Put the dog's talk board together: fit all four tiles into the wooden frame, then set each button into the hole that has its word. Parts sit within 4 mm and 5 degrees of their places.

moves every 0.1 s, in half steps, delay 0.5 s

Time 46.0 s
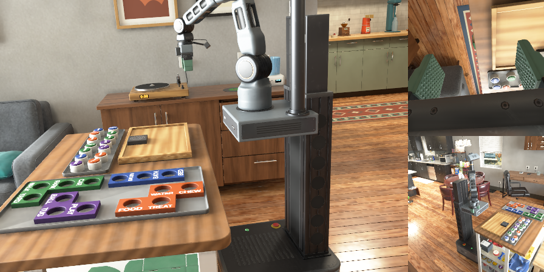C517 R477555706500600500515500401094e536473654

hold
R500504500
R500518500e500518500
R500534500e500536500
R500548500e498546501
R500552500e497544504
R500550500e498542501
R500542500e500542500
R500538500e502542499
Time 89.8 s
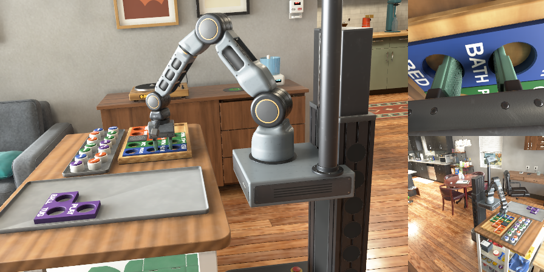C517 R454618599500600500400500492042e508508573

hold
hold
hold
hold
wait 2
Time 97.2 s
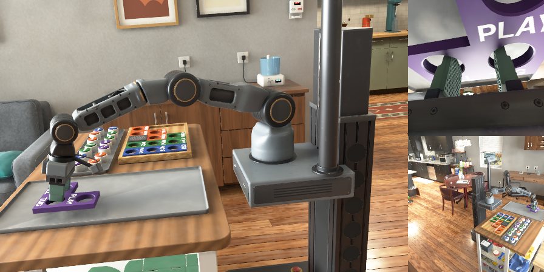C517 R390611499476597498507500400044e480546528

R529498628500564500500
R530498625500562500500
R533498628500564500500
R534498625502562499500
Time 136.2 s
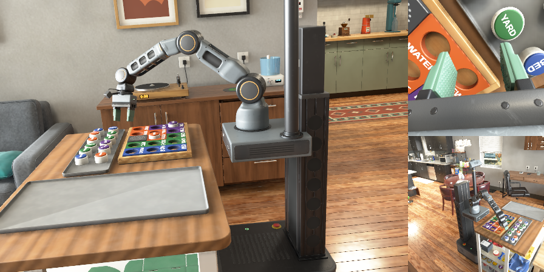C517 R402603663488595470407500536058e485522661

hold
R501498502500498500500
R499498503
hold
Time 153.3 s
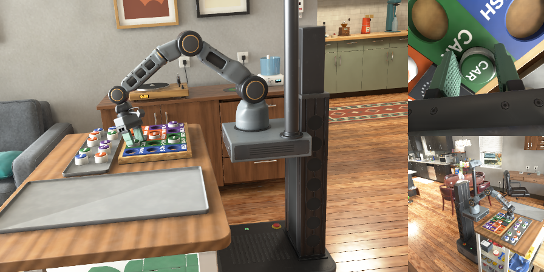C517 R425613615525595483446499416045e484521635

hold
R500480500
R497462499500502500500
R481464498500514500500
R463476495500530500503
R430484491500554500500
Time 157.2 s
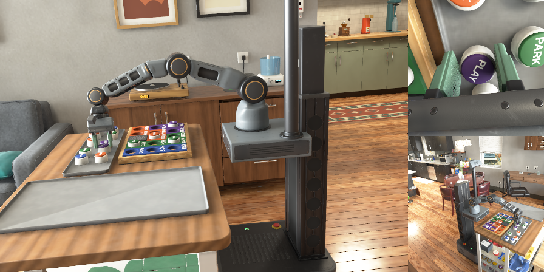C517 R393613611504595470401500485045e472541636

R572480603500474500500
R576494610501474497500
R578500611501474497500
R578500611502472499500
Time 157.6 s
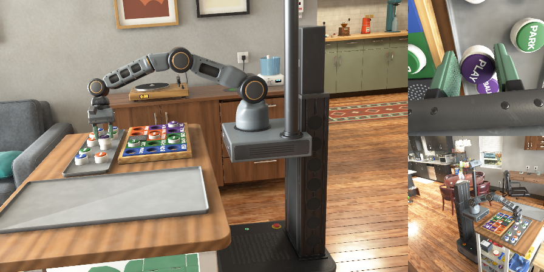C517 R395605614504595470401499483044e475535637

R579500613502472499500
R576500612501472497500
R574506607499474498500
R568512599500476500500
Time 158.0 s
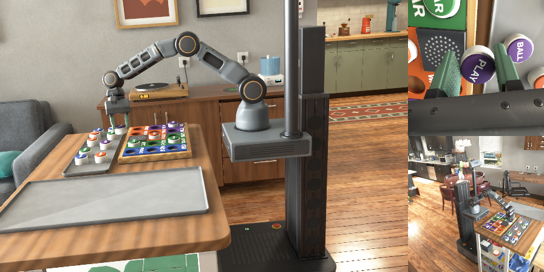C517 R410601635509595471406499467044e484521647

R553512577502482499500
R534508548502488499500
R515506522
R504502509
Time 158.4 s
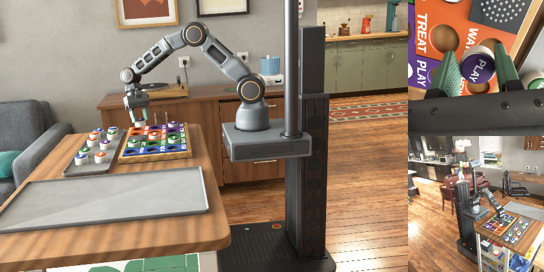C517 R427601659515595474414499448044e492513656

hold
R500500500500498500500
hold
hold
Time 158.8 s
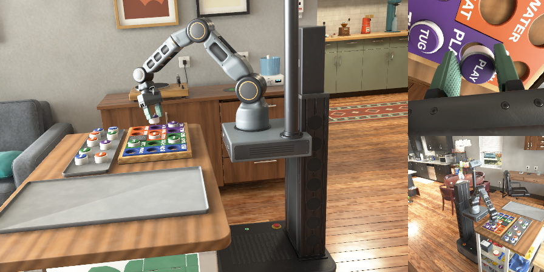C517 R438603675519595476422499437044e497511662

R500518500
R498536501
R498540501
R500532500
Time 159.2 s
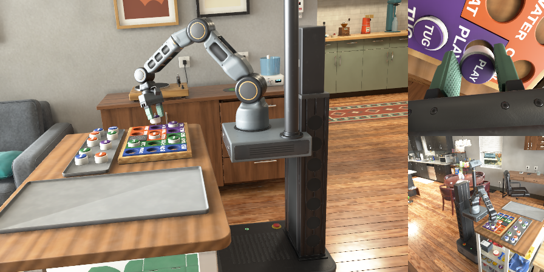C517 R439604676519595477423500436044e497511662

R502522499
R500514500500500500511
hold
R500502500
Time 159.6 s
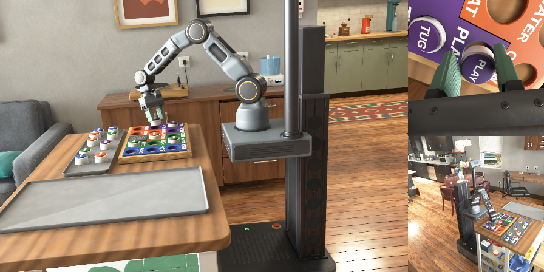C517 R439607676519595477423500436044e495512663

hold
hold
hold
hold
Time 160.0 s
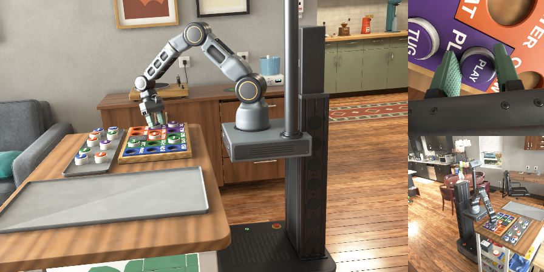C517 R439613676519595477423500436044e493514664

hold
R500478500
R498462501501498502500
R492466502503486505500
R481484502503470507503
R464488503509446514500
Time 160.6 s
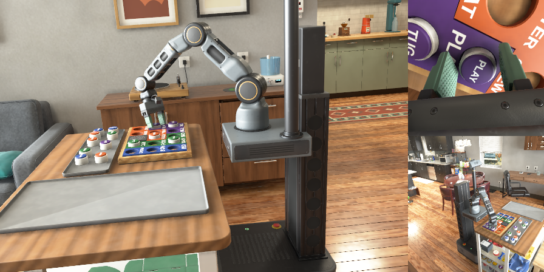C517 R439613676519595477423500436055e493514664

R451486508511424519500
R442488507513410518500
R437492507514404516500
R433494503517402512500
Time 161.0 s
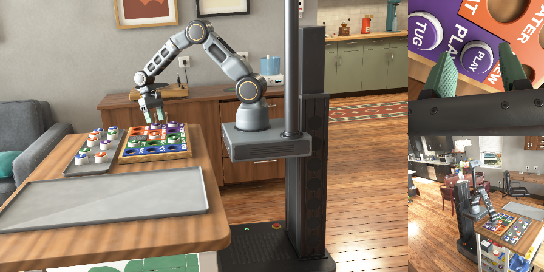C517 R438607676518596479428499430055e495512663

R432494501519402509500
R425492500520402506500
R422490499521402503500
R419492496524402500500
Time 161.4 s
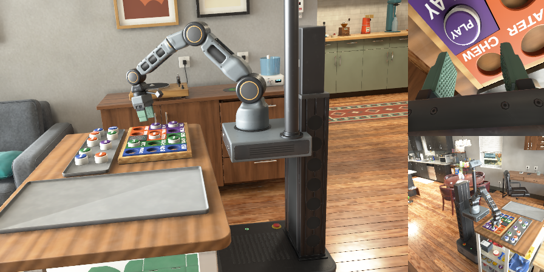C517 R427605678513599497479500402058e493514660

R418492494528404498500
R416492490531404495500
R413494488534404493500
R412500486537408489500
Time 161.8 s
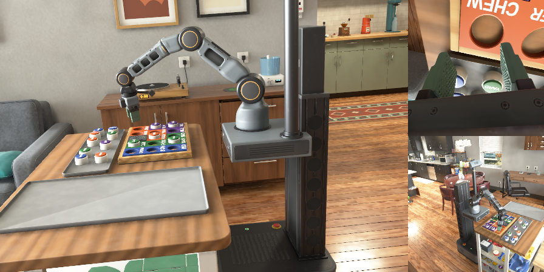C517 R411603678502598517549514414058e487518656

R410506482541410488500
R416518480542416487500
R420524480542422485500
R439524482533442489500
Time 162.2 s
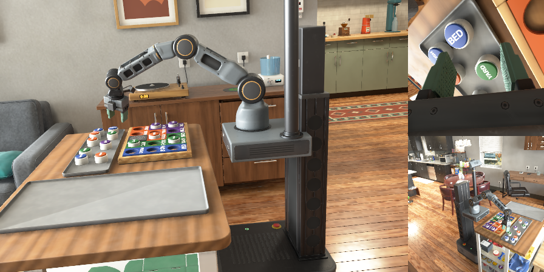C517 R393601676486593534593524473058e481525652

R460516490522464494500
R482508495510482498500
R495504498
hold
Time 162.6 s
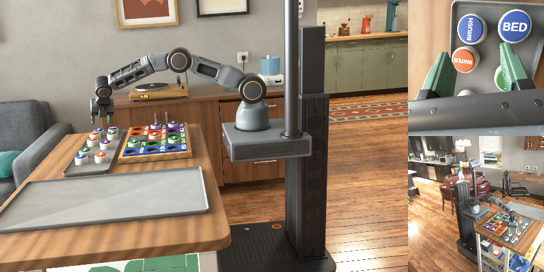C517 R375603672468583546590511542058e473538647

hold
R499512503501502502500
R499526503
R500532500
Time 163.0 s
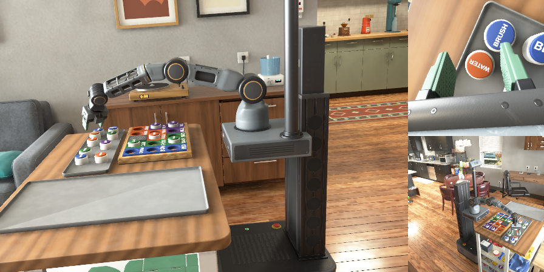C517 R367606670461578549578500563058e469548645

R500526500
R501520502
R501514502500500500479
R500508500
hold
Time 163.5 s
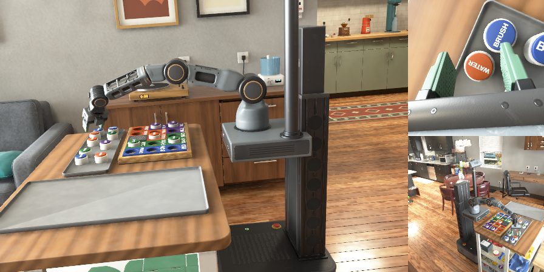C517 R367609670461577550578500562058e469549645

R500502500
hold
hold
hold
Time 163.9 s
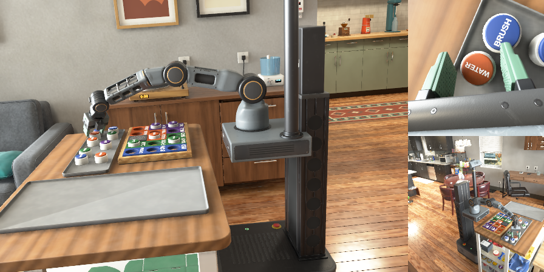C517 R367614671461577550579500562058e468551645

hold
R500502500500500500490
hold
hold
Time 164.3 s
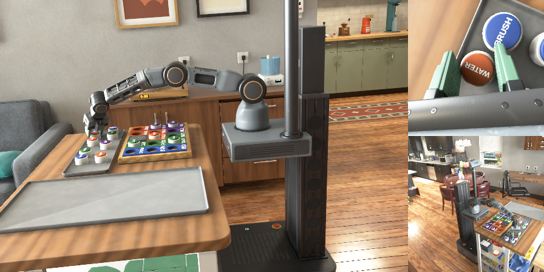C517 R367614671461577550579500562045e468551645

R500486500
R500470500
R500456500
R502456499500502500500
R514466498500512500500
R531474495500526500500
R562474491500552500500
R590472485499576498500
R607478479501588497500
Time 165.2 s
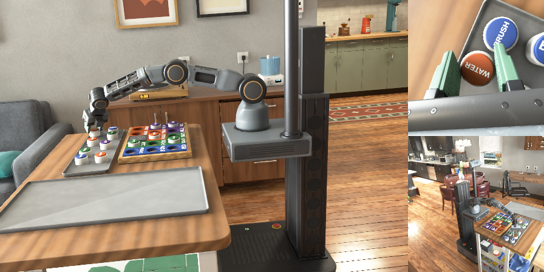C517 R367609670461577550578500562045e469549645

R613492478501594497500
R615498477499596498500
R616502475499596498500
R611506473499592498500
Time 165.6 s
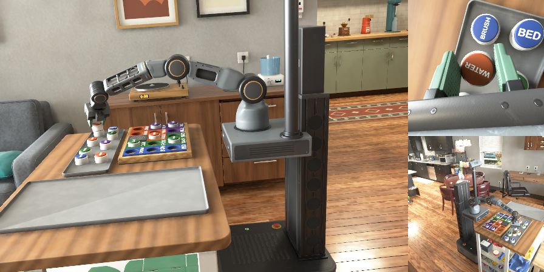C517 R374602669472578556590501544045e471543643

R600512473499584498500
R576512478500566500500
R549508486500542500500
R523504494499520498500
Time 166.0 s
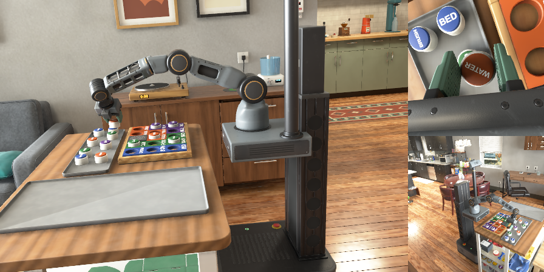C517 R398600665513578561598501478045e473538640

R508500498499508498500
hold
hold
R500520500
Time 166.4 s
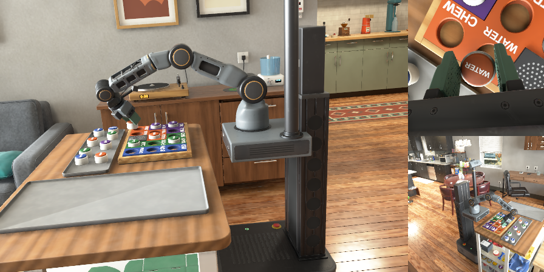C517 R418602659545578543569501427045e476533641

R500538500
R500542500
R500532500
R500522500
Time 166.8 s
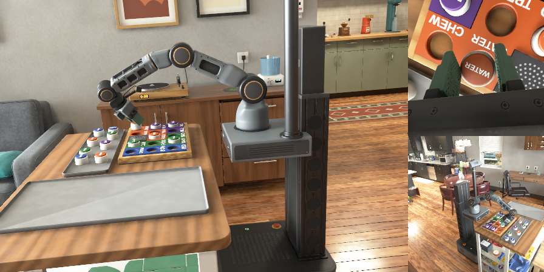C517 R421602658549578538561500421045e476532642

R500514500500500500510
hold
hold
hold
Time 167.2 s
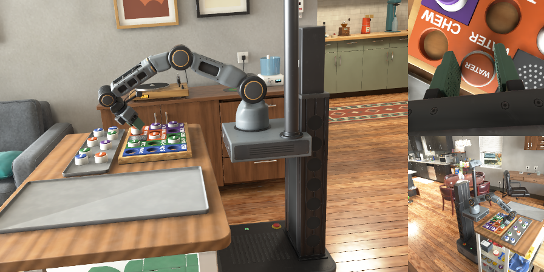C517 R422608658550578538561500421045e475535642

hold
R500500500
hold
hold
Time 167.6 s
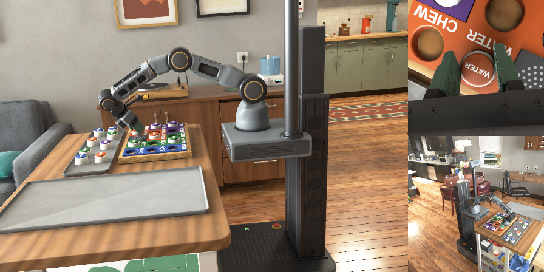C517 R422611658550578538561500421045e474537642

R500480500
R497462499
R489466492497490504500
R475482481494478507503
R453484465489460510500
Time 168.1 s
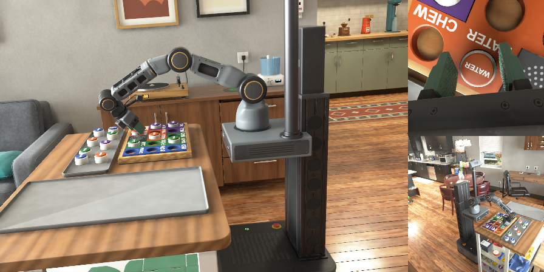C517 R421612658549578538561500421055e474537642

R433484450483442515500
R421490440478432515500
R419502434475428512500
R419516434473428508500
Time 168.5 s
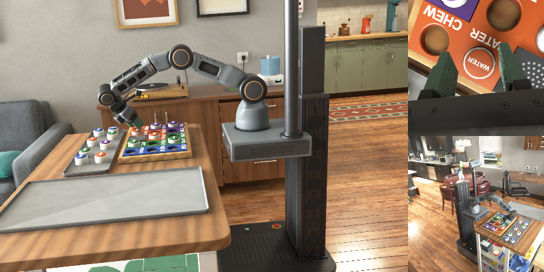C517 R420606657546579540565500424055e475534641

R427522439475436507500
R446522455482452504500
R465516472487468501500
R485510487
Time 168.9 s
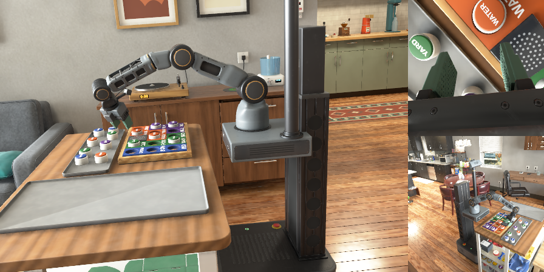C517 R405603646520588543591499459058e476534636

R496502495496496502500
hold
R501500502500500500500
R501504502
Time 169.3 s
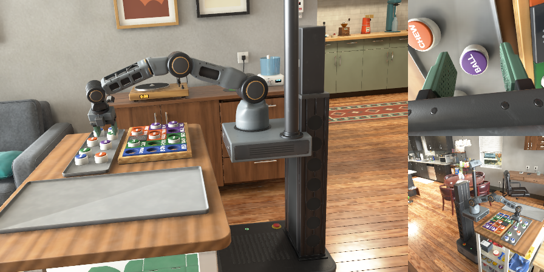C517 R392607634501594533600499500058e473540632

R498514501
R498524501
R498530501
R500526500501500502500
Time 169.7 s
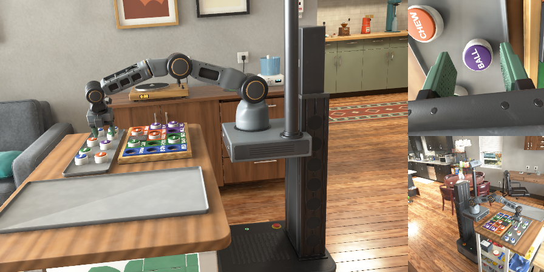C517 R390608633499595530600500504058e473542632

R500520500
R500514500500500500480
R500510500
hold
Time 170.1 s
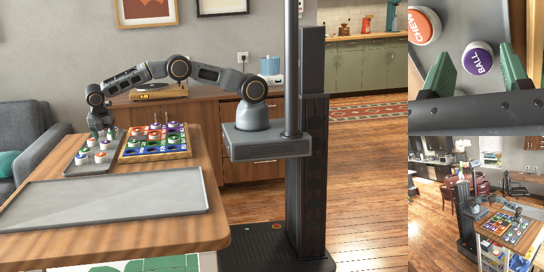C517 R390611634499595531600500504058e472543632

R500502500
hold
hold
hold
